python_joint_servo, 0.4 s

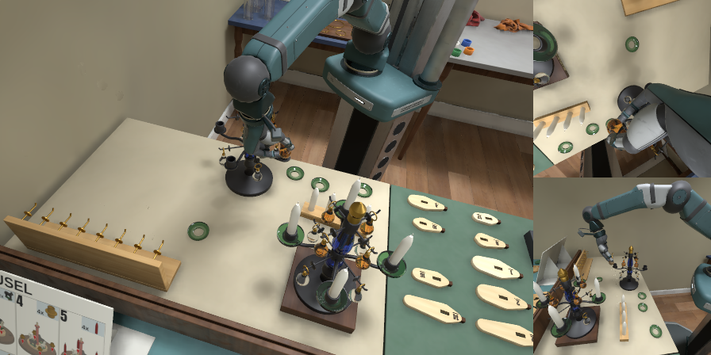R joints -21 49 57 96 48, 543 227 271, -79 17 -58, 46 -45 -76, 12, tips 15 28 124, 15 65 125, 7 45 62. Torso joints 651. Base. Camera 916 653 785, -42 -53 -73, -83 55 8
arm.servo_j([-0.372, 0.858, 1.001, 1.674, 0.834])
arm.gripper.move(0.012)
arm.move_thumb(0.015, 0.028, 0.124)
arm.move_index(0.015, 0.065, 0.125)
arm.move_middle(0.007, 0.045, 0.062)
torso.move(0.651)
base.move(0.000, 0.000, 0.000)

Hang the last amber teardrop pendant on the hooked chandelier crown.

arm.servo_j([-0.211, 1.031, 0.789, 1.825, 1.194])
arm.gripper.move(0.000)
arm.move_thumb(0.015, 0.035, 0.123)
arm.move_index(0.016, 0.057, 0.123)
